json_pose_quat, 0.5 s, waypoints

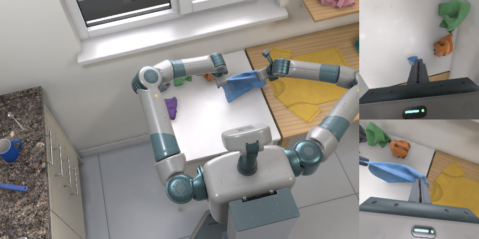R 642 -273 946, 55 12 -83, 21 -98 0, 4. L 646 -70 947, 27 -13 -95, 96 8 26, 3. Base. Camera -485 254 2536, 52 -5 -85, -22 -97 -8
{"right": {"position": [0.642, -0.273, 0.946], "rotation": [0.031, -0.950, -0.103, -0.293], "gripper": 0.004}, "left": {"position": [0.646, -0.070, 0.947], "rotation": [0.145, 0.676, 0.721, 0.045], "gripper": 0.003}, "base": [0.000, 0.000, 0.000]}

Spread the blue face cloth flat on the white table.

{"right": {"position": [0.579, -0.273, 0.885], "rotation": [0.029, -0.944, -0.087, -0.317]}, "left": {"position": [0.583, -0.069, 0.886], "rotation": [0.206, 0.669, 0.707, 0.098], "gripper": 0.004}}
